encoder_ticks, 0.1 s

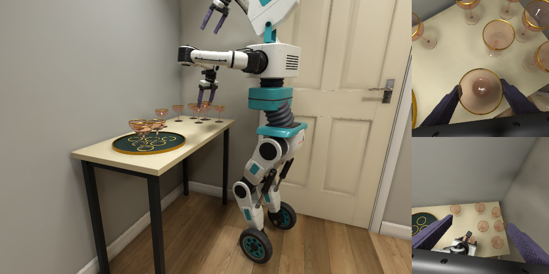R joints 144 -5 -81 51 -78 103 -123, 458 60 1384, 59 7 -80, 7 -100 -4, 128. L joints 97 38 -100 119 74 -78 78, 452 118 914, 31 -3 -95, -10 -100 0, 89. Torso joints 346. Base. Camera -525 1229 1114, 63 -73 -28, -76 -66 0
3692,1991,1126,2628,1162,3222,653,128,3157,2481,906,3407,2895,1164,2940,89,346,0,0,2048

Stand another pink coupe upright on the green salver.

3693,1989,1126,2623,1162,3224,652,128,3172,2603,900,3434,2915,1192,2799,84,345,0,0,2048
